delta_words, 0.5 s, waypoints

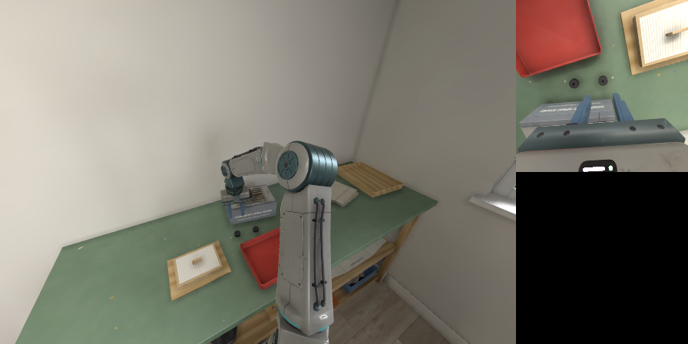R -92 543 584, 0 100 0, -96 0 -29, 40. Base. Camera 1532, 0 50 87, 100 0 0

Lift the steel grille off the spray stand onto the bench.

R right 26 up 47 away 97 tipaway 0 B500500500
